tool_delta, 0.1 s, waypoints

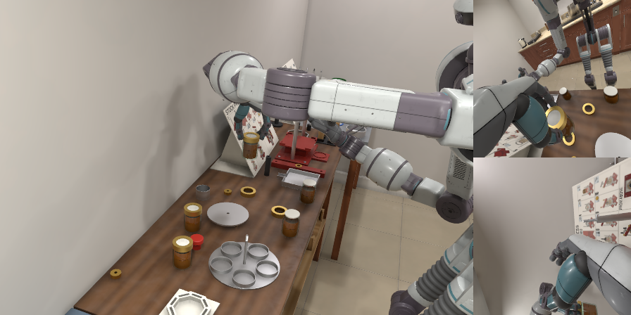R 346 561 1642, -46 -70 -55, -77 -1 64, 80, tips 21 8 153, 34 109 154, 9 108 154. L 92 593 1421, 2 100 0, -96 1 -29, 49, tips 22 -22 153, 34 -92 154, 9 -89 154. Base. Camera 862, 3 43 90, 100 -7 0

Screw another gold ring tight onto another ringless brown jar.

R500500499501500500499t500500500i500501500m500500500 L506552534500499465485t502465491i498520495m500514495 B500500500
